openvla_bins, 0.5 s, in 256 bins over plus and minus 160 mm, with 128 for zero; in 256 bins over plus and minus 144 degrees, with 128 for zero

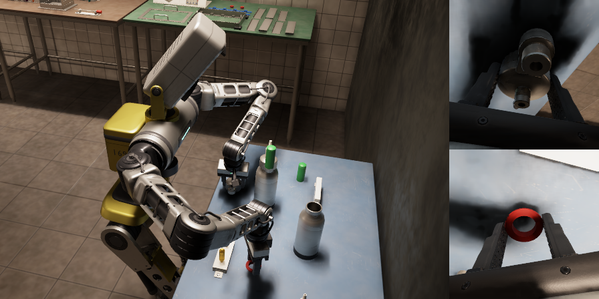R 87 345 1270, -3 82 57, -21 -56 80, 46. L 34 130 1609, 2 61 80, -99 -11 12, 60. Base. Camera 1050, 3 -82 -57

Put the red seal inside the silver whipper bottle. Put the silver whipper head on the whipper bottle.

174 42 95 128 128 128 76 129 113 117 128 128 128 115 128 128 128
